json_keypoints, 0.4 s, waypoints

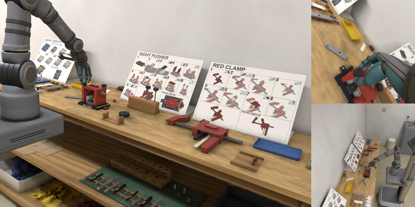R 448 98 123, -1 -1 -100, 96 29 -1, 29, tips 13 19 104, 20 60 105, 5 60 105. Base. Camera -444 -924 422, 80 53 -28, 57 -82 7
{"arm": {"points": [449.5, 99.2, 242.7, 425.1, 91.2, 122.9, 471.7, 105.6, 122.4], "thumb": [12.8, 18.7, 104.1], "index": [19.8, 60.1, 105.2], "middle": [4.9, 60.1, 105.0]}, "base": [0.0, 0.0, 0.000]}

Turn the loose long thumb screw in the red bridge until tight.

{"arm": {"points": [449.1, 100.5, 243.1, 432.0, 81.6, 123.3, 465.7, 116.9, 122.9], "thumb": [12.1, 17.9, 104.1], "index": [19.9, 59.7, 105.2], "middle": [5.0, 60.1, 104.9]}, "base": [0.1, -0.1, 0.000]}
